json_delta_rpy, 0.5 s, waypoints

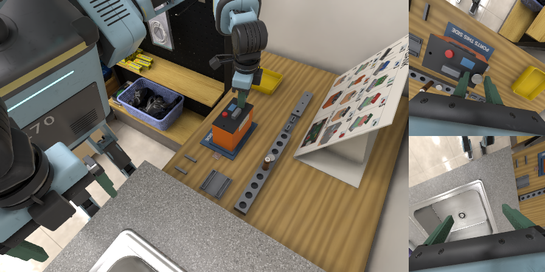R 461 -101 329, 0 0 -100, 0 100 0, 110. L 403 418 126, -1 0 -100, -38 93 0, 33. Base. Camera 701 -58 692, -42 42 -80, 76 65 -6

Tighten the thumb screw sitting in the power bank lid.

{"right": {"position": {"x": 0.1, "y": 0.1, "z": -0.6}}, "left": {"position": {"x": -0.5, "y": 0.2, "z": -0.9}, "rotation": {"roll": 0.7, "pitch": -0.1, "yaw": 66.0}}}
